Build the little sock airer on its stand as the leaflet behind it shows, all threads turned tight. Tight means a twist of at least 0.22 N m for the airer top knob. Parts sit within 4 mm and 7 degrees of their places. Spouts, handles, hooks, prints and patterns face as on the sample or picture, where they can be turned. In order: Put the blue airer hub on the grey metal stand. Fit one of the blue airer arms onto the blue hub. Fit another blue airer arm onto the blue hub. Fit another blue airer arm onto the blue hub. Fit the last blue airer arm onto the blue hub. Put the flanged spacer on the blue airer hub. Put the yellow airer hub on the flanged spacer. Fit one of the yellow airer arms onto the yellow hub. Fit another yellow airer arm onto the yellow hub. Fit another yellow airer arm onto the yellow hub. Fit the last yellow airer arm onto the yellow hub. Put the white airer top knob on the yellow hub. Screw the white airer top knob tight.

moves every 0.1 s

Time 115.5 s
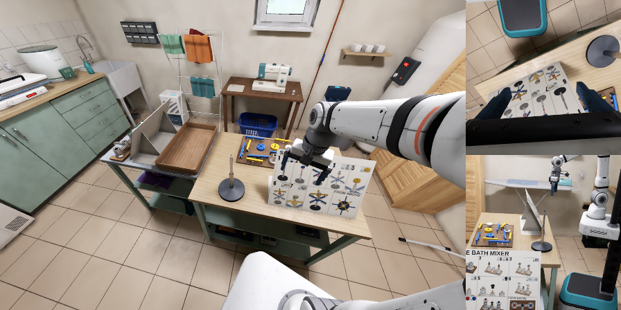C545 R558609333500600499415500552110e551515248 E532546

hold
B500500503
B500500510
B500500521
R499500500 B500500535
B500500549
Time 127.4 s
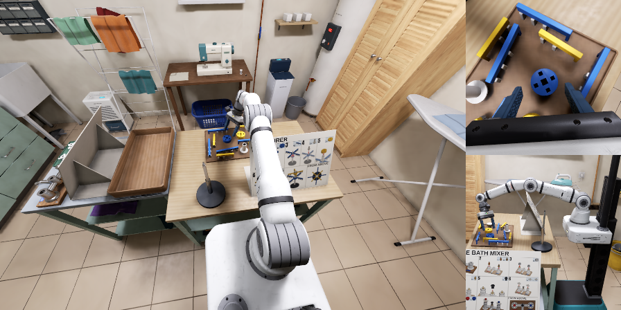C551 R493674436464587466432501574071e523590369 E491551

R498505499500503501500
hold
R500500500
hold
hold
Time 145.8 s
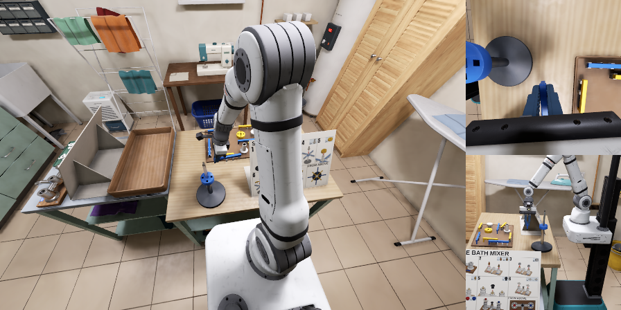C551 R480651363480598496477500597011e515522311 E491551

R510472455499507500500
R511472456499507499500
R510476460499505499500
R507481467499503500500
R502489478
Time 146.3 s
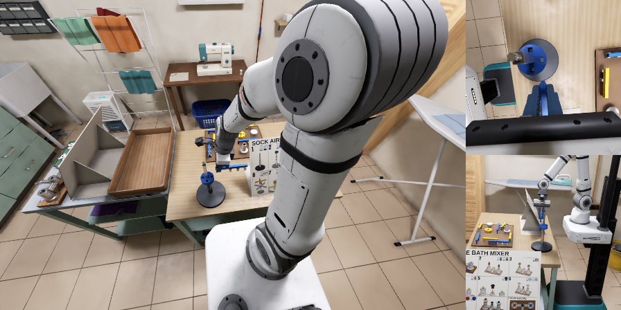C551 R485638342480598497487500599011e525514286 E491551

R499496486500500500500
R498500493
hold
hold
hold
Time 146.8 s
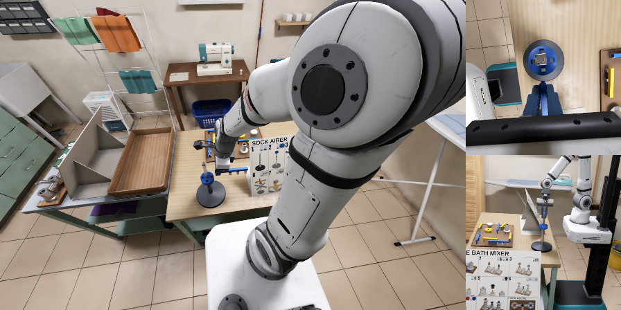C551 R484637338480598497487501599011e526513282 E491551

R494500500
R489501500
R487502499
R488503499
R492503499
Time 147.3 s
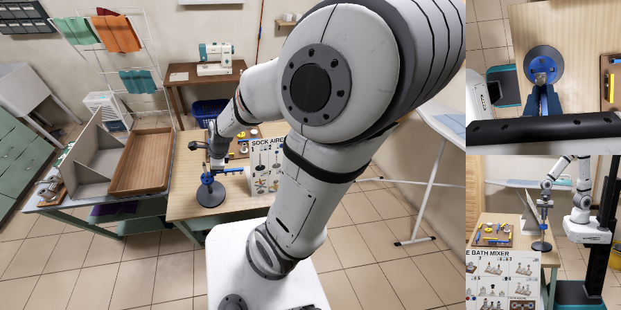C551 R479638338480598497487501599011e524514284 E491551

R496505500
R499506500
R500507500
R500508500500500501500
R501510500500500502500
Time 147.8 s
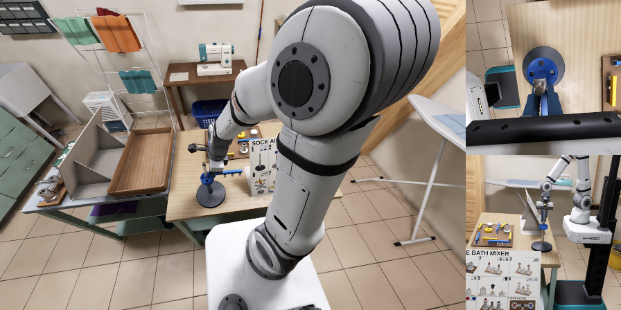C551 R479642338479598497487500599011e523514287 E491551

R501511500
R500511500499500501500
hold
R500505500
hold
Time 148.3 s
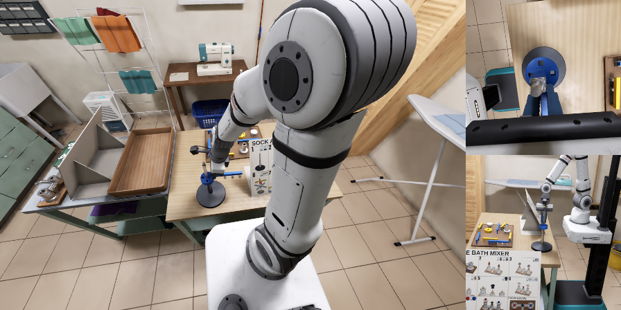C551 R479645338478597496487501599011e521515290 E491551

hold
R500505499
R500508499
hold
hold
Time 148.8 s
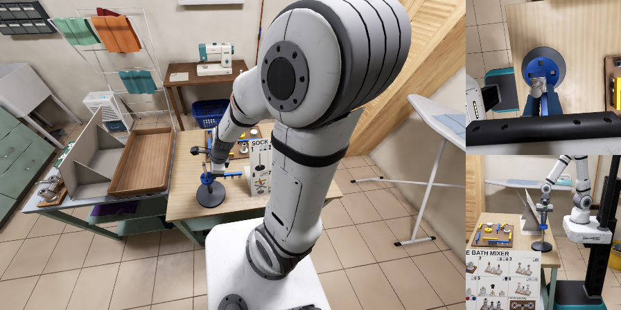C551 R479646338477597497487501599011e521515291 E491551

R500501500
R500497499500500499500
hold
R500497499
hold
hold
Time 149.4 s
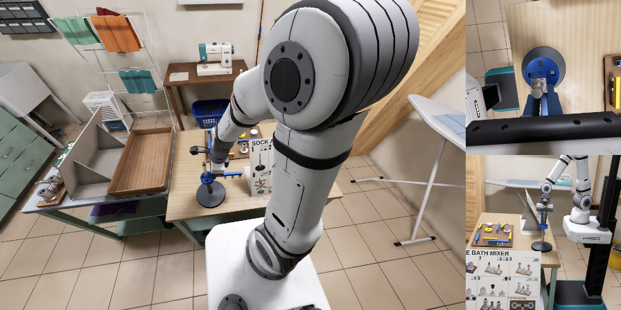C551 R479645338478597497487500599011e521515289 E491551

R500501500
R500503500500500500510
R500503500500500500509
hold
R500500500
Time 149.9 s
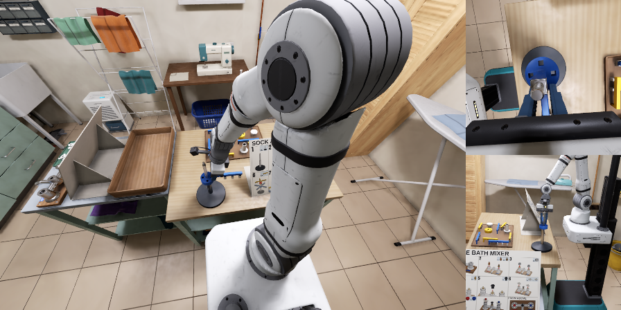C551 R479646338478597497487500599020e521515290 E491551

R501497500500500500506
R503488500
R505479504
R505482521
R505493540500501500500
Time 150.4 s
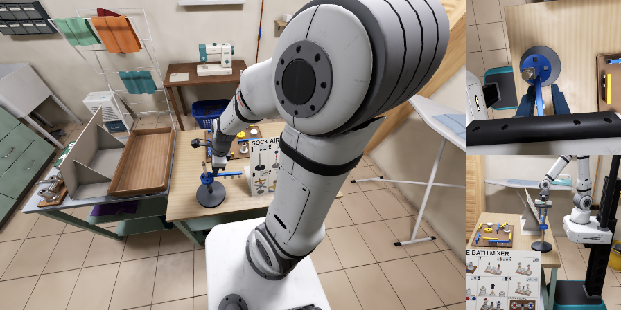C551 R480639342478597497487500599026e523514288 E491551

R505506552499502499500
R507513555500503499500
R510516554
R512517554501502500500
R515518554
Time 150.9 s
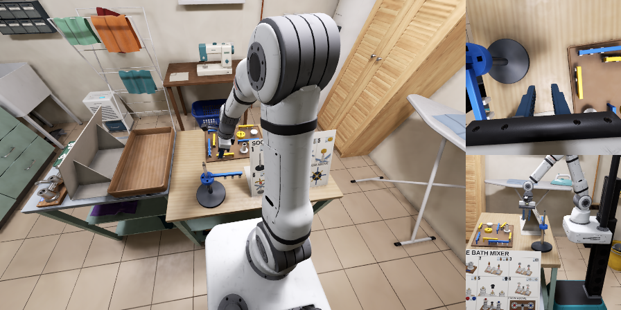C551 R485646371478598497491501600026e519521309 E491551

R517518553
R520518551
R523517550500499499500
R526517549
R528517548501498499500
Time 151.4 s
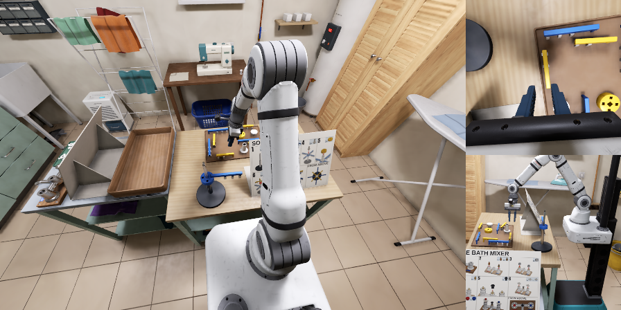C551 R497655398479598496490502600026e521533331 E491551

R530516546
R532515545501498500500
R535516543
R536517541500499500500
R532517534500499499500
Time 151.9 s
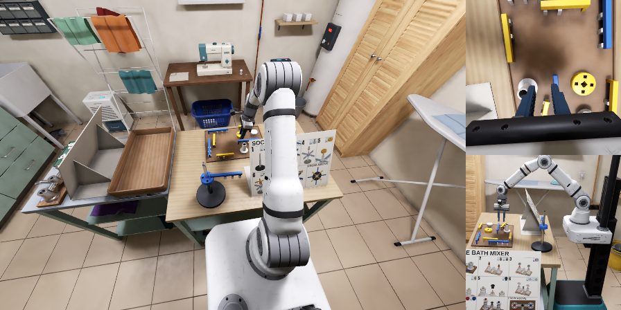C551 R514664420479598496487501599026e528548348 E491551

R525517527
R514516516
R504514508501500500500
R499508503
R499503500
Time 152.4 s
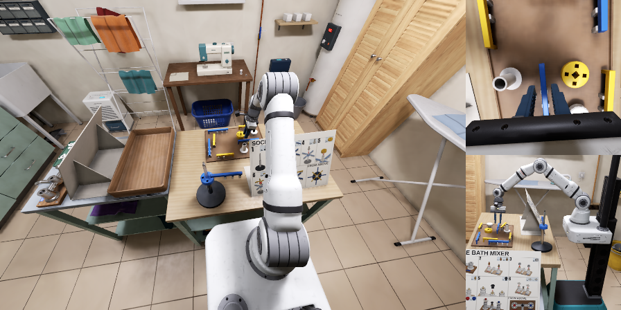C551 R519670427479598496487501599026e532557354 E491551

hold
hold
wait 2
R494507499
R488515498
R484521498
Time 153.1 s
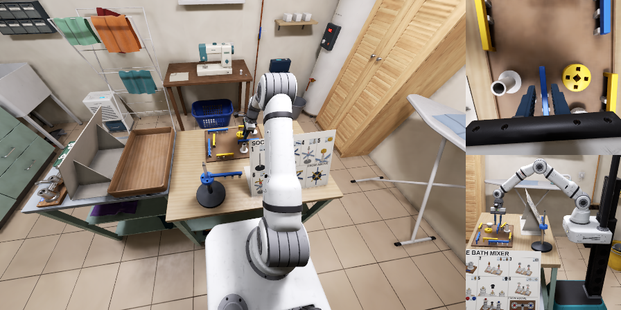C551 R517673426479598497487501599026e530558355 E491551

R485521498
R487518498
R490513498
R495507499
hold
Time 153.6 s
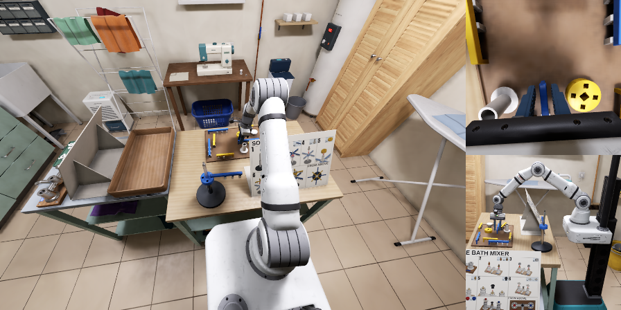C551 R511681425479598497487501599026e527562358 E491551

R500500500
R500500500500500500474
hold
hold
hold
hold
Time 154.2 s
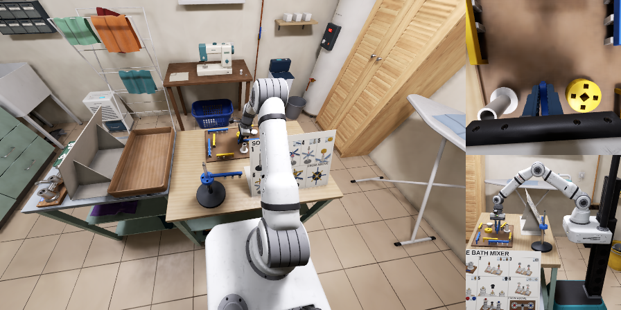C551 R511682425479598497487501599011e527562358 E491551

hold
hold
hold
R500487499
R499475498500498500500
R495468491500492500500
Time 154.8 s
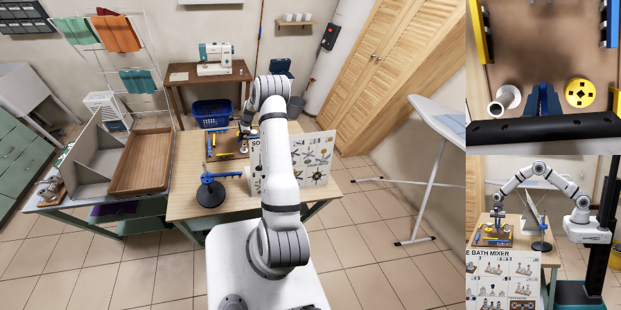C551 R510675425479598496485500599011e527559356 E491551

R490469483500486500500
R484471474500482500500
R481473467500481500500
R479476463500480500500
R478478462499480500500
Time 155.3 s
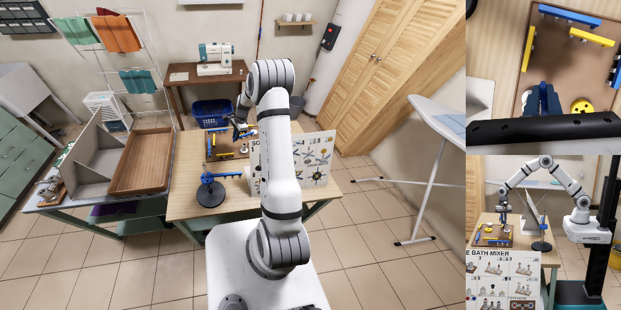C551 R502661409482598491454500589011e523546345 E491551

R478479462499480500500
R478480462500480500500
R479481463500480500500
R480482464499480500500
R481483465499480500500
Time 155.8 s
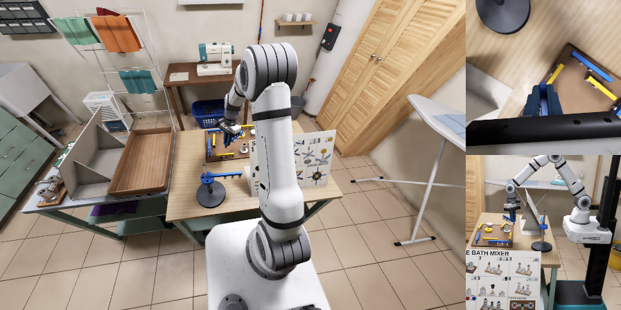C551 R491651390486598484425500566011e517534332 E491551

R481483466500480500500
R481484467500480500500
R482485468499481500500
R483485469499481500500
R483485468500480500500
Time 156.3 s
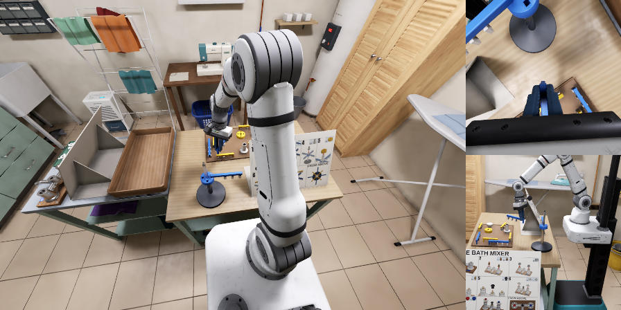C551 R481643373493598480407500536011e513527320 E491551

R483486468500480500500
R484487468500480500500
R484488469500480500500
R485488469500481500500
R487491470499483500500
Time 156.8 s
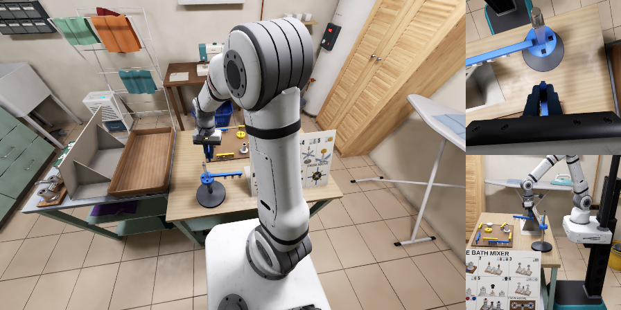C551 R473637357500598479400500501011e511522308 E491551

R490495474499486500500
R494500480499490500500
R496502487500493500500
R499502493
hold
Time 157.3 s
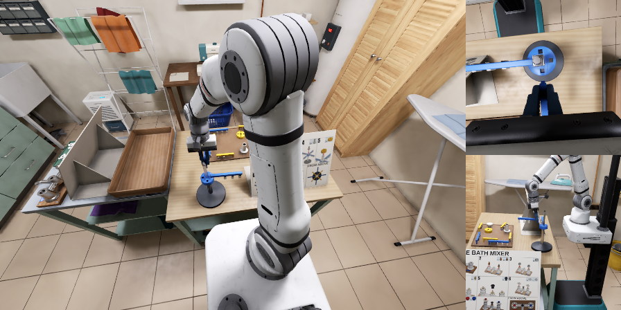C551 R471637349503598479401500487011e510520303 E491551

R500500500500500500500
R500500501
hold
hold
R501500494
R501501489500499500500
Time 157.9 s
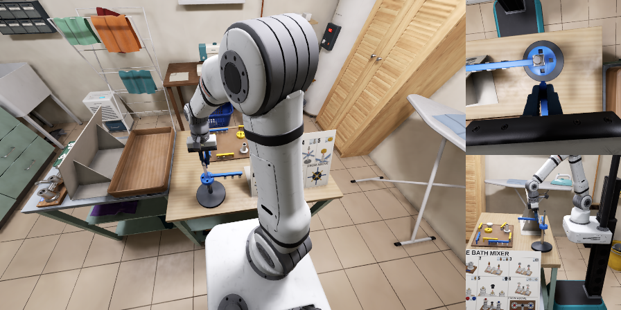C551 R471637349503598479401500487011e510520302 E491551

R502502486
R502503488500499500500
R501504492
R500505496
R499506499
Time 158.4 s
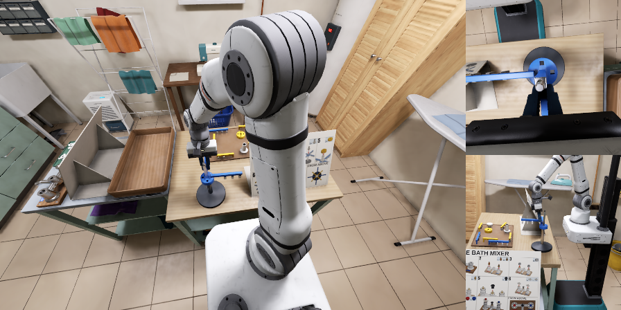C551 R472639344504598479401501486011e511519301 E491551

R500508500
R500510500499500500500
R501512500498500500500
R500515500
R501516499
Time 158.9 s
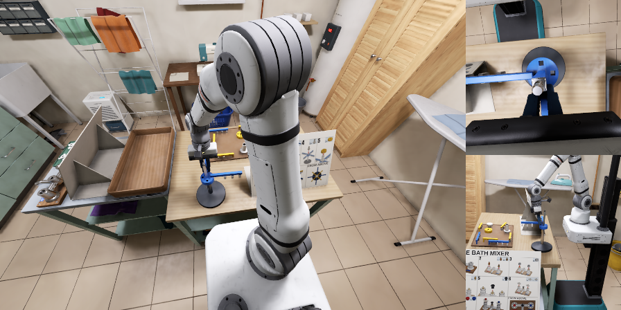C551 R471644344503597477401500486011e508521304 E491551

R501511499
hold
R501506499
hold
R501505499
R501501499
R501498499
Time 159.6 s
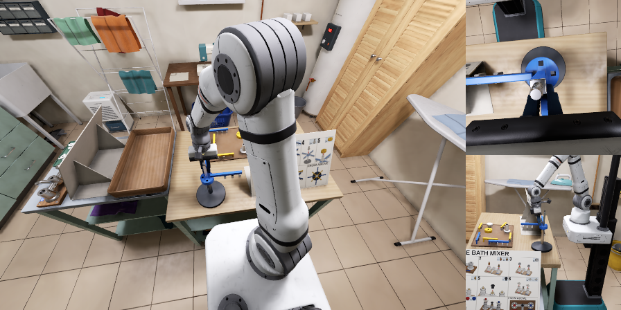C551 R471645344503597477401500486011e508521305 E491551

R501497499
hold
hold
hold
R500500499
R500502499499500500510
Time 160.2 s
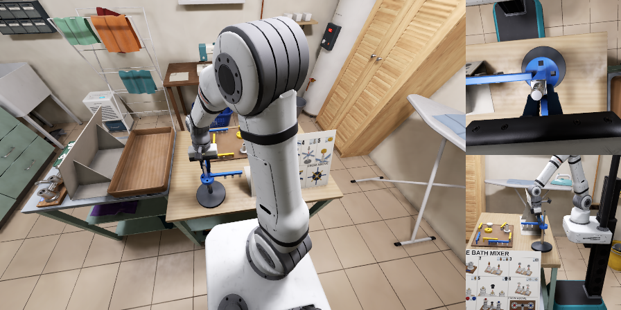C551 R472645344503597478401500486011e508521304 E491551

R500502499499500500509
hold
hold
R500498501500500500506
R500489503
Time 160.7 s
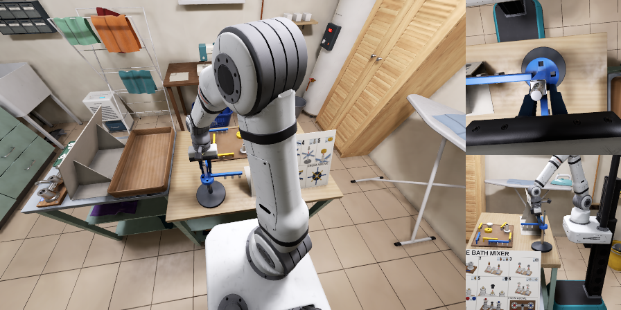C551 R472645344503597477401500486023e508521305 E491551

R499479507500502500500
R497475519500508500500
R494478532500514500500
R493487542500518500500
R493494546500519500500
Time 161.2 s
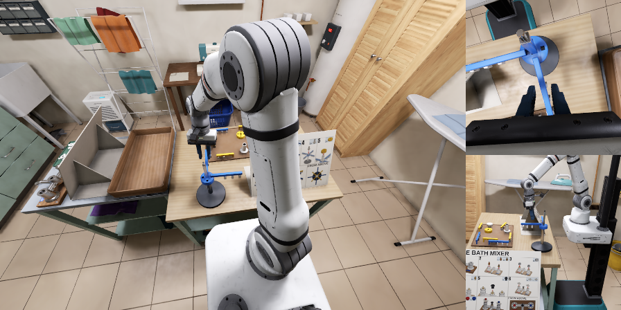C551 R469635358499597477400500507026e510522307 E491551

R494500547501520500500
R495503547501520500500
R497506547501520500500
R498508547500520500500
R499509547500520500500
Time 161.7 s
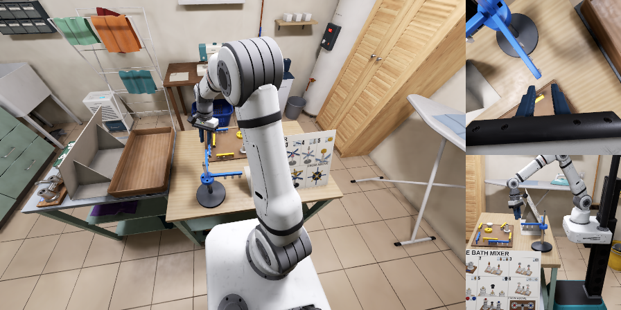C551 R467637383491597478409501541026e507530322 E491551

R499510547501520500500
R501511548501520500500
R502513548501520500500
R502515549501520500500
R503516550501520500500
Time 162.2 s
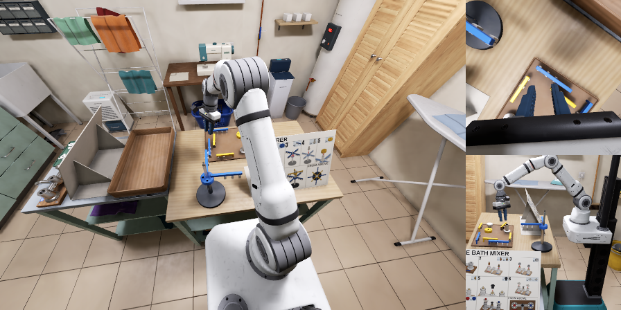C551 R468644408485597484430501571026e506543338 E491551

R504517551501519500500
R505519552501519500500
R505522552501520500500
R505524552501520500500
R505527550501520500500
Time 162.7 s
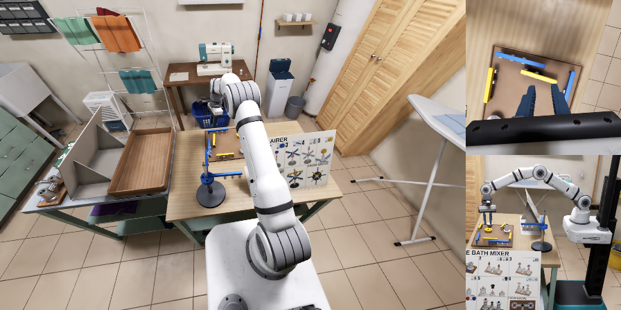C551 R470655435481598490459501591026e507563355 E491551

R504530547501519500500
R500531539501517500500
R496530529500514500500
R493523517500510500500
R493516507501507500500
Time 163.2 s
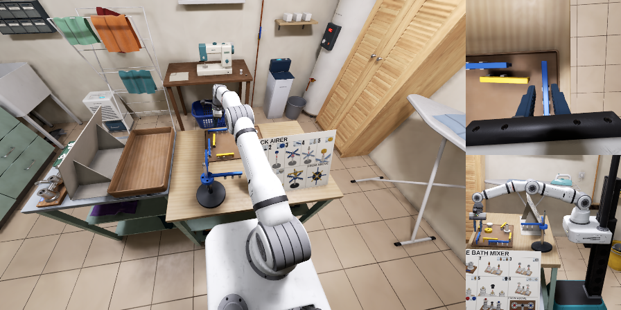C551 R469669450479598495483501599026e506590365 E491551

R494507502501504500500
hold
hold
hold
hold
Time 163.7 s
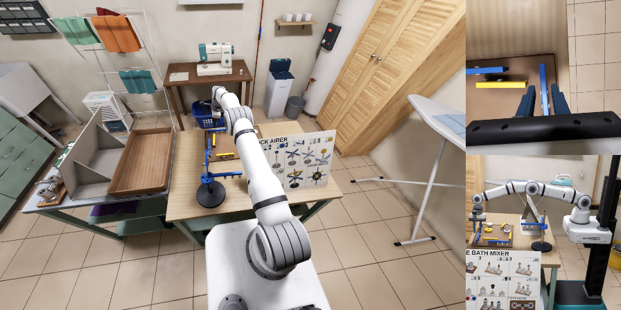C551 R468670450479598496485501599026e505591366 E491551

R500500500
R497504499
R492511498
R487518498
R485522498
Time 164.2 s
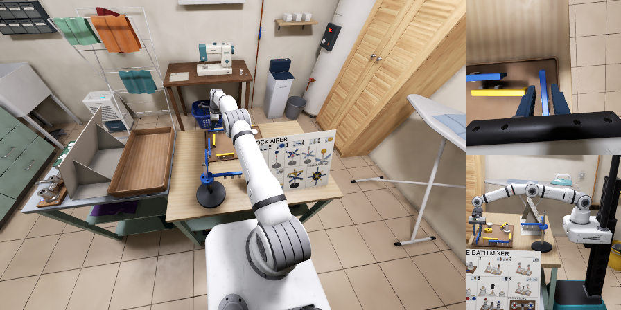C551 R464676450479598496485501599026e504594366 E491551

R486521498
R489515498
R493509498
R497504499
R499501500
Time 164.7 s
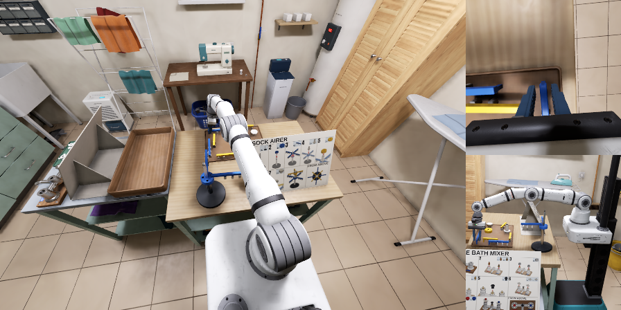C551 R460682449479598496485501599026e501600366 E491551

hold
R500500500500500500474
hold
hold
R500499499
hold
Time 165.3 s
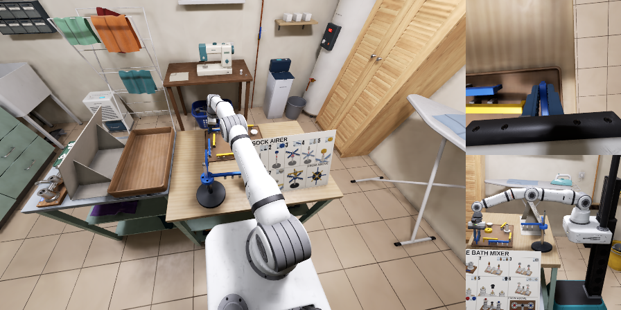C551 R460682449479598496485501599012e501600366 E491551

hold
hold
hold
R500488500
R500476500500499499500
R500470497501493499500
